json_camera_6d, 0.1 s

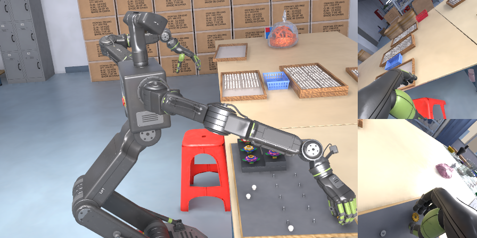R 500 299 1318, 9 93 34, 62 22 -75, 25, tips 15 27 124, 21 67 126, 4 67 125, -12 67 122, -28 69 109. L 51 -264 2283, 9 93 35, -97 16 -17, 96, tips 15 12 123, 21 -106 124, 4 -106 125, -13 -107 122, -28 -104 102. Base. Camera 815, -9 -93 -35
{"right": {"position": [0.500, 0.299, 1.318], "rotation": [0.778, -0.282, 0.562, 0.622, 0.218, -0.752], "gripper": 0.025, "thumb": [0.015, 0.027, 0.124], "index": [0.021, 0.067, 0.126], "middle": [0.004, 0.067, 0.125], "ring": [-0.012, 0.067, 0.122], "little": [-0.028, 0.069, 0.109]}, "left": {"position": [0.051, -0.264, 2.283], "rotation": [0.209, 0.327, -0.922, -0.974, 0.155, -0.165], "gripper": 0.096, "thumb": [0.015, 0.012, 0.123], "index": [0.021, -0.106, 0.124], "middle": [0.004, -0.106, 0.125], "ring": [-0.013, -0.107, 0.122], "little": [-0.028, -0.104, 0.102]}, "base": [0.000, 0.000, 0.000]}

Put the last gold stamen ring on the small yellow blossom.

{"right": {"position": [0.500, 0.298, 1.318], "rotation": [0.777, -0.283, 0.563, 0.623, 0.218, -0.751], "gripper": 0.017, "thumb": [0.015, 0.031, 0.125], "index": [0.021, 0.061, 0.126], "middle": [0.004, 0.062, 0.125], "ring": [-0.012, 0.062, 0.122], "little": [-0.028, 0.064, 0.109]}, "left": {"position": [0.051, -0.264, 2.283], "rotation": [0.209, 0.327, -0.922, -0.974, 0.155, -0.165], "gripper": 0.096, "thumb": [0.015, 0.012, 0.123], "index": [0.021, -0.106, 0.124], "middle": [0.004, -0.106, 0.125], "ring": [-0.013, -0.107, 0.122], "little": [-0.028, -0.104, 0.102]}, "base": [0.000, 0.000, 0.000]}
